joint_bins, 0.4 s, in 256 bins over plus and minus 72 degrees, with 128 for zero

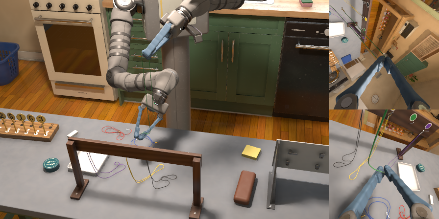R joints 46 17 -40 88 31 -126 75, 704 -288 950, 56 -58 -58, -31 -80 51, 1. L joints 108 -5 -83 40 126 -51 -60, 736 -230 1318, 46 -77 -44, 65 -4 76, 0. Camera 1907 -356 1965, -79 12 -60, 18 98 -5

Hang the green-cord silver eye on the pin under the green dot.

139 150 103 139 137 130 73 0 129 129 115 131 137 133 185 0
